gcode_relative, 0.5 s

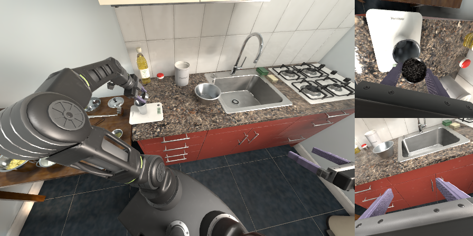R 480 -273 165, 57 61 -55, 70 -71 -6, 110. L 354 520 154, 45 4 -89, 75 52 40, 57. Camera 32 44 632, 50 36 -79, 58 -82 0

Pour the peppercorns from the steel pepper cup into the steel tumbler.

T2 G91 G1 X-1.6 Y5.5 Z2.4 A-11.2 B-6.0 C12.7 S47.0
